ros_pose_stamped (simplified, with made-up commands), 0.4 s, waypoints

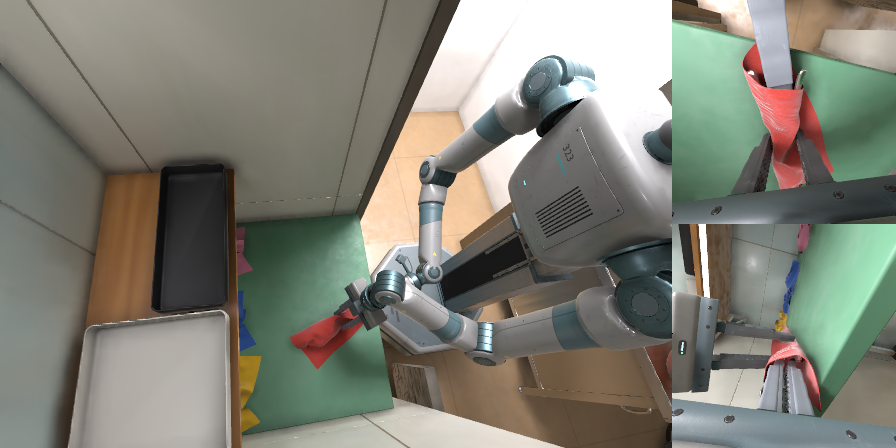R 479 126 827, 93 36 -7, -4 -9 -99, 4. L 540 142 825, 35 13 -93, -36 93 0, 36. Base. Camera 695 259 1850, -16 -38 -91, -98 13 12
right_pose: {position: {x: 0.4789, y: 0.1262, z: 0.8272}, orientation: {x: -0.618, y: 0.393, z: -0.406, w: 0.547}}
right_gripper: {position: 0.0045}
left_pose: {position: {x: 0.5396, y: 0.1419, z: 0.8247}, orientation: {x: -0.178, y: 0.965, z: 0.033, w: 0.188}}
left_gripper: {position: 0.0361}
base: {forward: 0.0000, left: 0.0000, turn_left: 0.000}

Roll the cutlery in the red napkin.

right_pose: {position: {x: 0.4787, y: 0.1261, z: 0.8275}, orientation: {x: -0.617, y: 0.393, z: -0.407, w: 0.547}}
right_gripper: {position: 0.0033}
left_pose: {position: {x: 0.5391, y: 0.1416, z: 0.8248}, orientation: {x: -0.178, y: 0.965, z: 0.033, w: 0.188}}
left_gripper: {position: 0.0281}
base: {forward: 0.0000, left: 0.0002, turn_left: 0.000}
